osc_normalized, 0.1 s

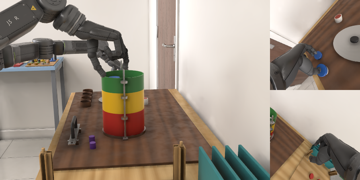R 520 -305 301, 26 4 -97, 95 17 26, 28, tips 15 17 124, 15 77 126, 7 44 74, -10 40 66, -22 39 59. L 580 600 55, 0 0 -100, -97 26 0, 52, tips 13 -12 124, 24 -80 125, 6 -79 125, -10 -40 66, -22 -40 59. Base. Camera 494 -1175 456, 9 97 -24, 100 -10 -2

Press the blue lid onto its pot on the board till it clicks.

[-0.002, -0.002, 0.000, 0.000, 0.000, 0.000, 0.41, 0.000, 0.000, 0.000, 0.000, 0.000, 0.000, 0.000, 0.000, 0.000, 0.000, 0.000, 0.000, 0.000, 0.000, 0.000, -0.003, 0.000, -0.012, 0.000, 0.000, 0.000, -0.03, 0.006, -0.005, 0.003, 0.000, 0.000, 0.000, 0.000, 0.000, 0.000, 0.000, 0.000, 0.000, 0.000, 0.000, 0.000, 0.000, 0.000, 0.000]
